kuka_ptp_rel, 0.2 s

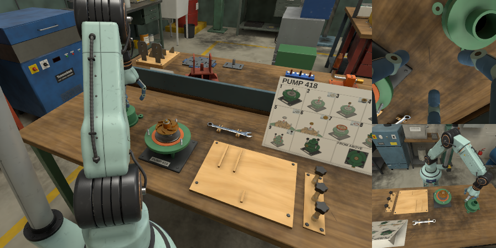R joints -36 29 84 -5 60 25, 443 322 156, 0 0 -100, 97 24 0, 70, tips 0 -44 147, 37 21 147, -37 21 147. Torso joints 273. Base. Camera -199 -261 653, 71 35 -61, 43 -90 -2

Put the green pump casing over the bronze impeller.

PTP_REL {A1 -2.79, A2 7.25, A3 -10.41, A4 -0.41, A5 3.46, A6 0.53}
GRIP(69.8)
SET_index({index_x 3.7, index_y 2.8, index_z 1.0})
SET_middle({middle_x -3.8, middle_y 1.9, middle_z 1.0})
